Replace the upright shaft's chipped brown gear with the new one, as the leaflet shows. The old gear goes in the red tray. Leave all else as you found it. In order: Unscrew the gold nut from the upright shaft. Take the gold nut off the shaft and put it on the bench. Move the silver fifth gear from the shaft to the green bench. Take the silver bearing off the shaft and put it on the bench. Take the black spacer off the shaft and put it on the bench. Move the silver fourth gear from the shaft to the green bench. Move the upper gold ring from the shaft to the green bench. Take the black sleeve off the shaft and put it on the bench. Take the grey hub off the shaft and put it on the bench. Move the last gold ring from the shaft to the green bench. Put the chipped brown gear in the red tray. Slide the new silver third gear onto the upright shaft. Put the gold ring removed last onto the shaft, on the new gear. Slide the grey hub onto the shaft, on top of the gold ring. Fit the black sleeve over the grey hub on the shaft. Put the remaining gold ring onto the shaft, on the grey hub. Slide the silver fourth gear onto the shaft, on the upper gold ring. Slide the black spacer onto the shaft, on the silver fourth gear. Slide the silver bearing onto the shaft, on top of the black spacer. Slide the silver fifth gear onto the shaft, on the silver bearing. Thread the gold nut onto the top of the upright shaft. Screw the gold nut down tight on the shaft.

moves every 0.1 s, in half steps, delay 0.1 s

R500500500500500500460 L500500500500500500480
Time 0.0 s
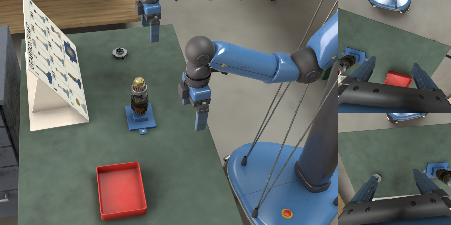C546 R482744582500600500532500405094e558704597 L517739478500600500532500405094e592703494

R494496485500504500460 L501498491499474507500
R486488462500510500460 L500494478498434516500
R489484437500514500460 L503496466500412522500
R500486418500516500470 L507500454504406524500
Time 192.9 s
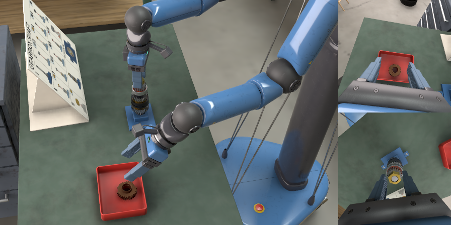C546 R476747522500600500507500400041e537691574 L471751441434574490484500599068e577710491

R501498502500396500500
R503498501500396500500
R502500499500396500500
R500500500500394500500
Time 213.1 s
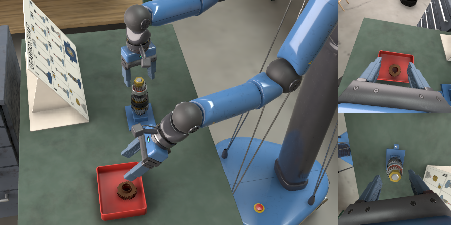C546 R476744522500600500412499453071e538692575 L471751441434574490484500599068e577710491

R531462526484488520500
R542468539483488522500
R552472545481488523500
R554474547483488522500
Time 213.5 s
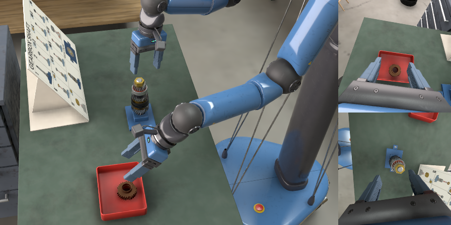C546 R483735528485598487417480447071e551706587 L471751441434574490484500599068e577710491

R548478541484490524500
R535482531484490524500
R522488521490490517500
R510496509495496509500
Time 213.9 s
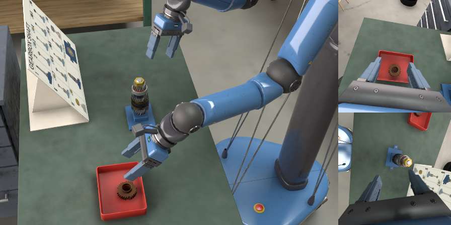C546 R493731536469591474427460445071e565713599 L472751441434574490484500599068e577710491

R503500501
hold
hold
hold
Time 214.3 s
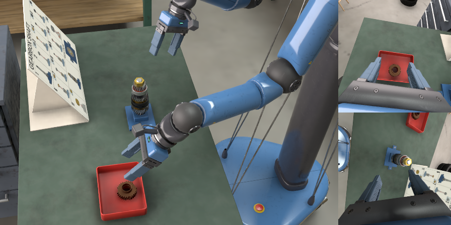C546 R493730536468590472429457445071e566714599 L471751441434574490484500599068e577710491

hold
hold
R502498499
hold
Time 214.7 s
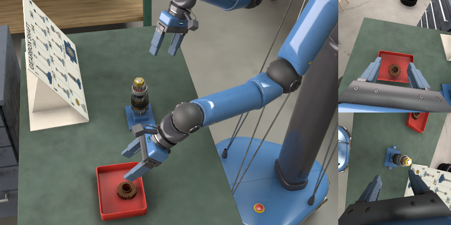C546 R494730536468590472428457445071e566714599 L472751441434574490484500599068e577710491

hold
hold
R500500500
hold
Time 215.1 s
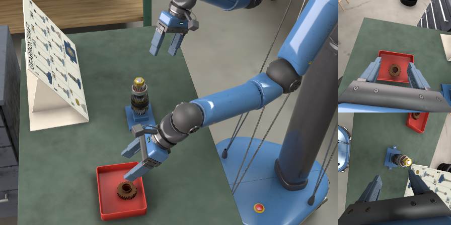C546 R494730536468590472428457445071e566714599 L471751441434574490484500599068e577710491

hold
hold
hold
hold
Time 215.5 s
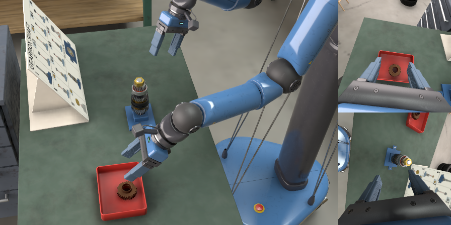C546 R494730536468590472429457445071e566714599 L472751441434574490484500599068e577710491

done
